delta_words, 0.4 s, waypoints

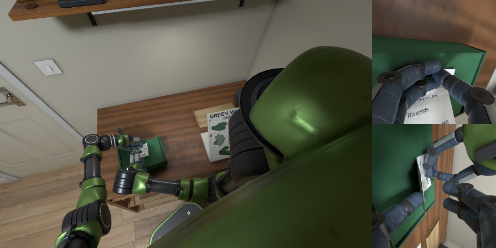R -230 770 304, -14 49 86, -21 -87 45, 23, tips 0 -22 146, 12 19 146, -12 18 146. L -255 824 390, 46 86 21, 78 -51 35, 0, tips 0 6 146, 12 0 143, -12 2 144. Base. Head -41 57. Camera 1709, 0 84 54, 100 0 0

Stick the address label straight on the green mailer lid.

R right 4 up 4 near 13 tipaway 0 close 17t500509497i500500500m500500500 L right 2 down 10 near 1 tipaway 0t500493498i500497502m500499501 B500500500
